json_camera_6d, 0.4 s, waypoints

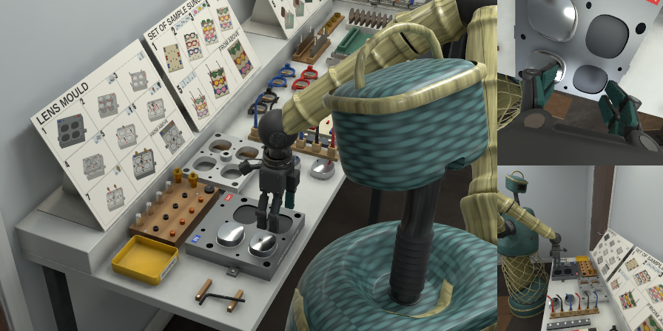R 63 111 1599, 0 81 59, 41 -54 74, 82. Base. Camera 1115, -1 -81 -59
{"arm": {"position": [0.063, 0.111, 1.599], "rotation": [-0.913, -0.237, 0.333, 0.409, -0.535, 0.739], "gripper": 0.082}, "base": [0.000, 0.000, 0.000]}

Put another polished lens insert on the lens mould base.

{"arm": {"position": [0.129, 0.031, 1.699], "rotation": [-0.913, -0.236, 0.334, 0.409, -0.538, 0.737], "gripper": 0.083}, "base": [0.000, 0.000, 0.000]}
